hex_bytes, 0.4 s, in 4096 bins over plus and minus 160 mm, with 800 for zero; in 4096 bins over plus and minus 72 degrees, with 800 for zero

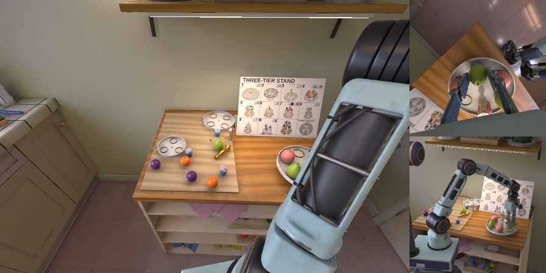R 487 517 404, 0 100 0, -44 0 -90, 49. Base. Camera 621, 0 67 74, 100 0 0

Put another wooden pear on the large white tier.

8077F9902800800800B7B800800800
